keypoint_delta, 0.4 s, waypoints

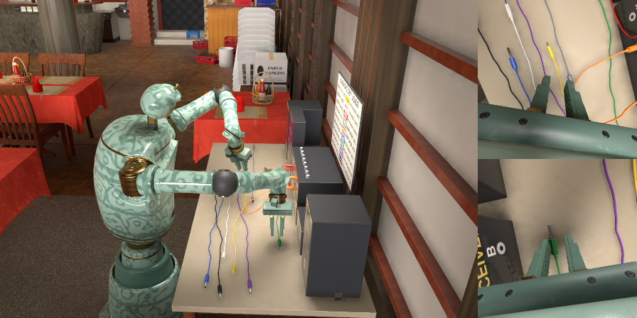R 148 954 1332, -2 92 -38, -100 -1 1, 24. L 17 855 1694, 20 93 31, 84 0 -54, 24. Base. Camera 1013, 0 43 90, 100 0 0

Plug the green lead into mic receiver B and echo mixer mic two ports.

R515535509498500499498500499 L500500500500501500501501500 B500500500
